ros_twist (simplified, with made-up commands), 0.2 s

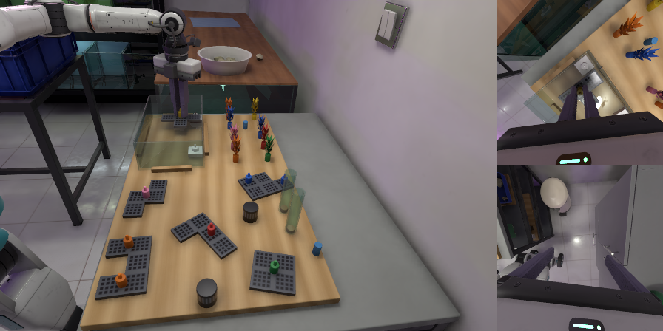R 460 -420 233, 0 0 -100, 0 -100 0, 128. L 290 605 72, 0 0 -100, 95 -30 0, 15. Base. Camera 542 -206 486, -3 81 -59, 100 8 6

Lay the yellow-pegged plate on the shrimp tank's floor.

right_twist: {linear: {x: 0.000, y: 0.000, z: 0.000}, angular: {x: 0.00, y: 0.00, z: 0.00}}
right_gripper: {position: 0.128}
left_twist: {linear: {x: 0.000, y: -0.004, z: -0.018}, angular: {x: 0.00, y: 0.00, z: 0.00}}
left_gripper: {position: 0.000}
cmd_vel: {linear: {x: 0.000, y: 0.000}, angular: {z: 0.00}}
